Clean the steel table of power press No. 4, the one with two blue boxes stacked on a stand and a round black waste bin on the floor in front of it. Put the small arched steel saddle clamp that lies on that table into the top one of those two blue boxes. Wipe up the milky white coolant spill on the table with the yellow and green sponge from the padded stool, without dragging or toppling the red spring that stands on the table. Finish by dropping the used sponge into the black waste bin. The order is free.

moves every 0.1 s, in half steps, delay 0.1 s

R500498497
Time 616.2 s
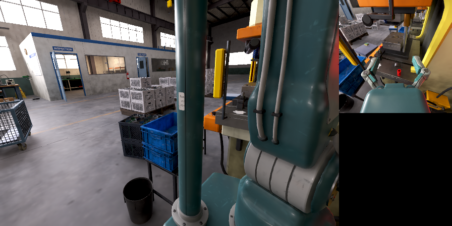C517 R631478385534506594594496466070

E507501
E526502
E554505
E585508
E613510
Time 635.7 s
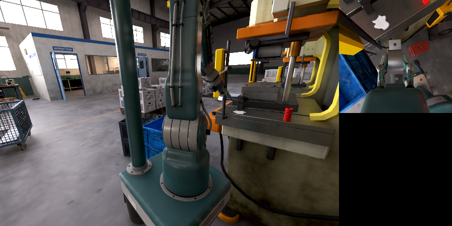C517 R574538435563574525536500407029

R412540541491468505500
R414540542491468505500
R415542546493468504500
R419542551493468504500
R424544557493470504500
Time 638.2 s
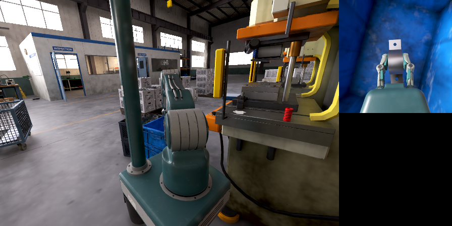C517 R504616528519578559595499470029

R496580523504494502500
R498562515503496500500
R500544508
R499532501
R500526497
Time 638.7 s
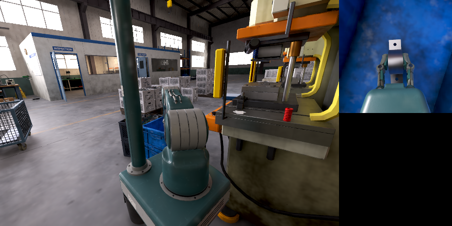C517 R503634533517577562596500474029

R500518497
hold
R502500496
hold
hold
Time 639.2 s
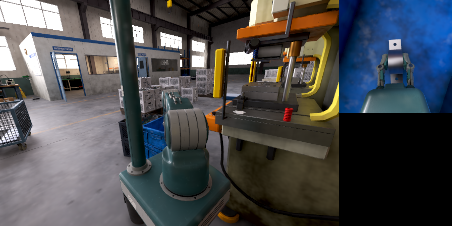C517 R503637533517577562596500474029

R500496497
R500496497500500500500
hold
hold
R499496496500500500523
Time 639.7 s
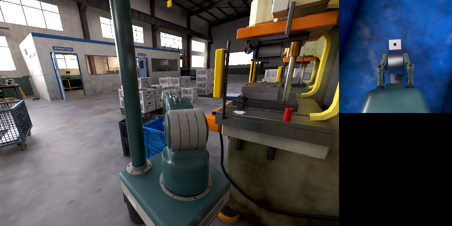C517 R503637533517577562596500474029

hold
hold
hold
hold
hold
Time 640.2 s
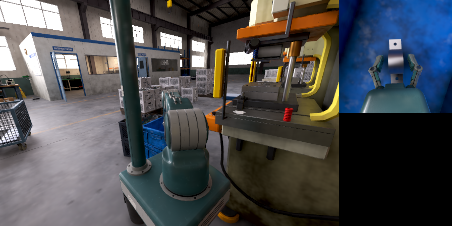C517 R503637533517577562596500474053

R502490496
R500476492
R499454484
R501432475
R505416468500504497500
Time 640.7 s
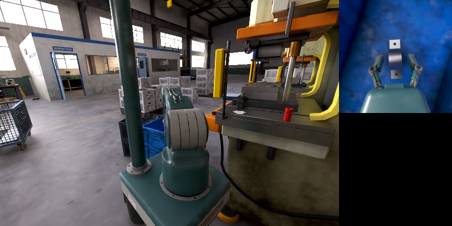C517 R503631531517577562596500474053

R513408458502506496500
R517406451502506496500
R520410446502508496500
R522414439502508496500
R524420432500508497500
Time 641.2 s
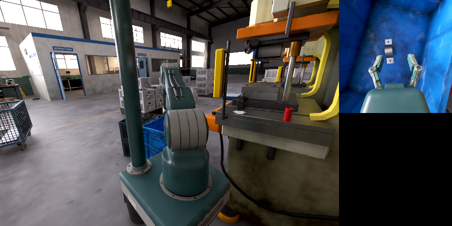C517 R507607519522575562595498468053

R527426426499508499500
R527432420496508498500
R528438416496508498500
R528440416496508498500
R529442416496508498500
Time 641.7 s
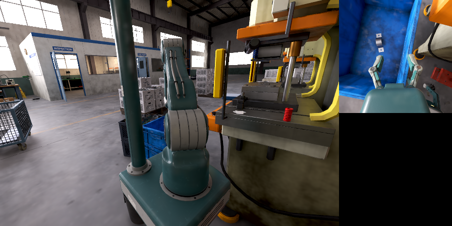C517 R514589499527576559592496462053

R530442415497508500500
R530442415499510499518
R528440416501510499500
R527440415503508500500
R528440416503510500500
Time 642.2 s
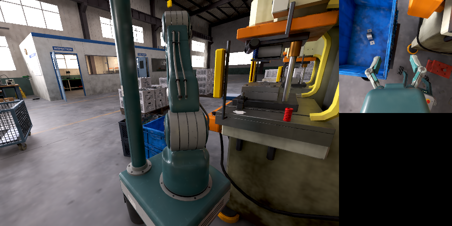C517 R521573476532576556589495455068

R528442416504510499500
R528442416506510500500
R527444420507510499500
R525448427507510499500
R521456440507508499500
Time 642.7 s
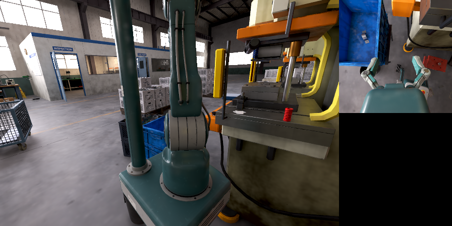C517 R528557455537573558585498448070

R516468458506506500500
R509480475503504500500
R505490487
hold
hold
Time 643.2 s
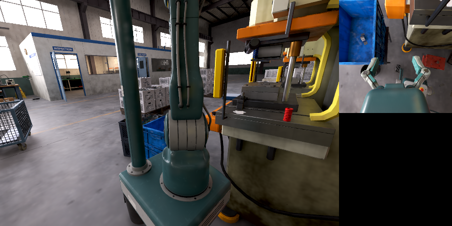C517 R531552447539571559583500444070

hold
B495505495
B486516485
B475528475
B469537469
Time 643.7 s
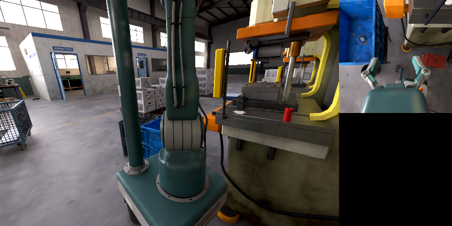C517 R530551446541571558581500442070

B468538468
B473532472
B482520481
hold
hold
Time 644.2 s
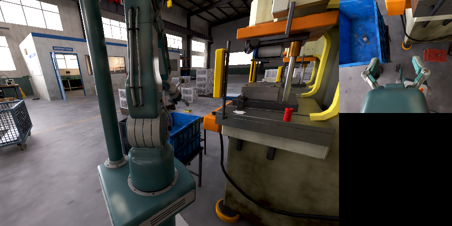C517 R517552449547571553575499434070

B501497500
B498500499
B496504498
B495505498
B494505498
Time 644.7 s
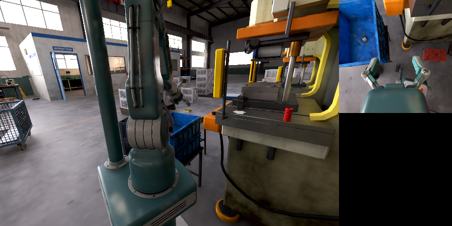C517 R518552446547571553575500434070

B493505497
B493505496
B493504496
B492504497
B492504496
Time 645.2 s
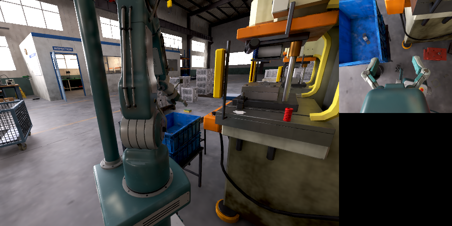C517 R515552447547571552574500433070

B491505496
B491505496
B491506496
B491506495
B491506496
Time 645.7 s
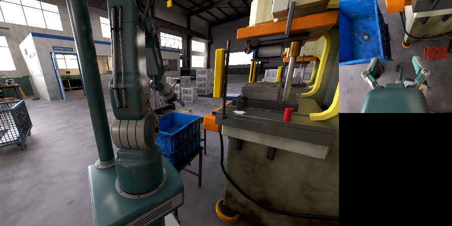C517 R511552446548571552573500432070

B491505496
B492505496
B492504496
B493504496
B493504497
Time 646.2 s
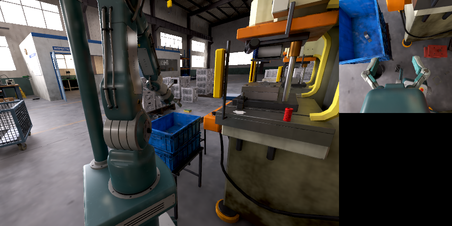C517 R507552445549571551572500431070

B494504497
B495504497
B496503498
B496502499
B497502499
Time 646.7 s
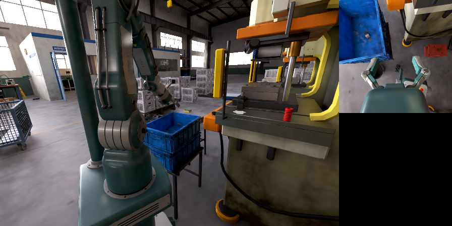C517 R504552445549571550572500430070

B498501499
hold
hold
hold
B499501499
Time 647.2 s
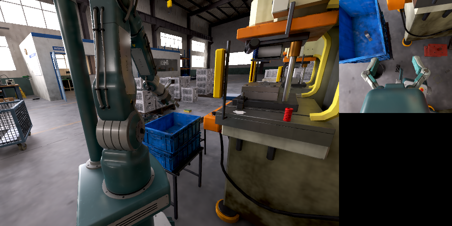C517 R504552444549571550571500430070

hold
B498501499
hold
B498501499
B498501499
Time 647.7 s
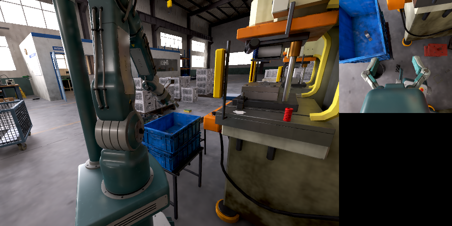C517 R503552444550571550571500430070

B497502499
hold
B497502499
B497502498
B496502498
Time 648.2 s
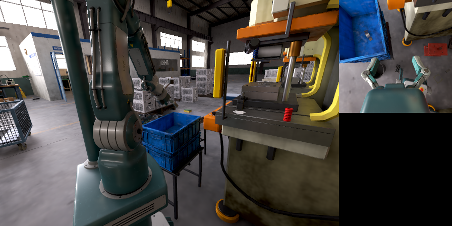C517 R502552444550571550571500430070

B496502498
B496502498
B496503498
B496503498
B496503498
